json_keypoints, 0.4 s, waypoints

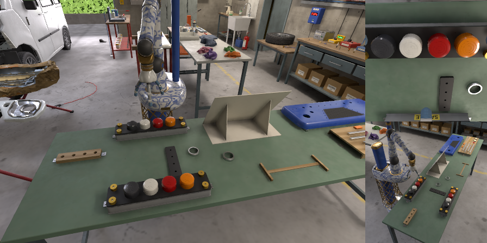R 353 -58 220, 0 0 -100, 50 87 0, 142, tips 0 -82 147, 71 41 146, -71 41 146. Base. Camera 1300 -69 700, -81 16 -57, 19 98 1
{"arm": {"points": [353.1, -57.6, 340.1, 312.8, -128.0, 220.2, 394.1, 12.2, 220.1], "thumb": [0.0, -81.7, 146.8], "index": [71.5, 41.4, 146.4], "middle": [-71.3, 41.3, 146.5]}, "base": [0.0, 0.0, 0.000]}

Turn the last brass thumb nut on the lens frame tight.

{"done": true}
